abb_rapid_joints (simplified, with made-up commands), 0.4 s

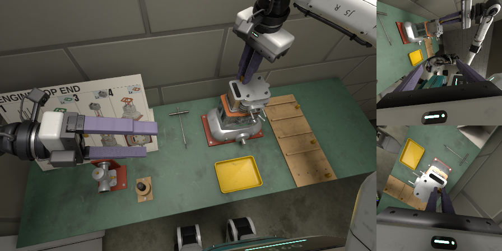R joints 115 11 -104 59 -64 95 -72, 548 -79 276, -1 0 -100, 88 47 -1, 13. L joints 106 87 -97 112 -21 70 -162, 360 201 335, 0 -94 -34, 1 -34 94, 110. Torso joints 329. Base. Camera 204 136 708, 44 -7 -90, -14 -99 1
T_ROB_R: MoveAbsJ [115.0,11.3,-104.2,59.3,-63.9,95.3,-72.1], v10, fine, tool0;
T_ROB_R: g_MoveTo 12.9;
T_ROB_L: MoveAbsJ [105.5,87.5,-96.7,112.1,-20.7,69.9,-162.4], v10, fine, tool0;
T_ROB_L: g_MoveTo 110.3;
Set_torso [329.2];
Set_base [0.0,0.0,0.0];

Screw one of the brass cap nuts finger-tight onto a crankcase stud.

T_ROB_R: MoveAbsJ [117.7,10.5,-110.2,59.9,-59.1,92.3,-24.3], v60, fine, tool0;
T_ROB_R: g_MoveTo 0.0;
T_ROB_L: MoveAbsJ [105.3,87.4,-96.8,112.1,-20.7,69.8,-162.7], v10, fine, tool0;
Set_torso [331.0];
Set_base [-0.1,0.0,0.0];
